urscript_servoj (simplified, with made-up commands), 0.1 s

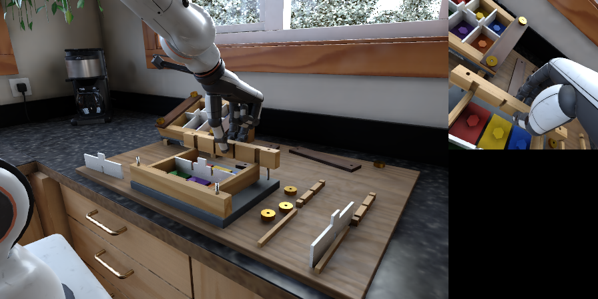R joints -10 -5 127 -11 20 5, 573 109 107, 4 2 -100, 99 10 5, 16, tips 21 47 176, 33 84 178, 9 84 177, -14 60 79, -31 60 72. Torso joints 520. Base. Camera 76 -392 334, 65 68 -33, 72 -70 -3
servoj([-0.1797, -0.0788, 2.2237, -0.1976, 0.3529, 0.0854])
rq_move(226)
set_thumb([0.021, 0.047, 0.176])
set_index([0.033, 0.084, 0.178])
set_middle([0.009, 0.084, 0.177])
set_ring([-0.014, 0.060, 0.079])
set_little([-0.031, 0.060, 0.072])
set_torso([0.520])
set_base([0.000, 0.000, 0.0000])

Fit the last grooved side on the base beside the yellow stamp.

servoj([-0.1796, -0.0611, 2.2337, -0.1980, 0.3217, 0.1025])
rq_move(253)
set_thumb([0.025, 0.083, 0.162])
set_index([0.030, 0.065, 0.171])
set_middle([0.008, 0.068, 0.169])
